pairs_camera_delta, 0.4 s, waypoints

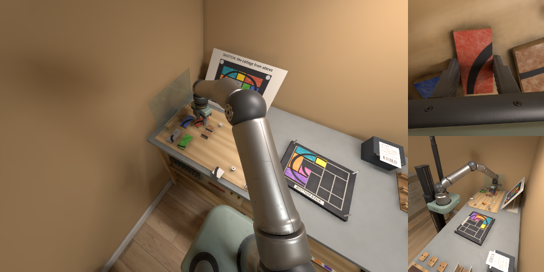R -15 -88 871, 0 57 82, 69 60 -41, 41. Base. Camera 690, 0 -57 -82

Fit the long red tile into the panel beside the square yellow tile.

position x=+19 y=-21 z=-45 rotation rx=+0.1 ry=+1.4 rz=+2.1 grip=-12 | base forward=+0 left=+0 turn_left=+0.0
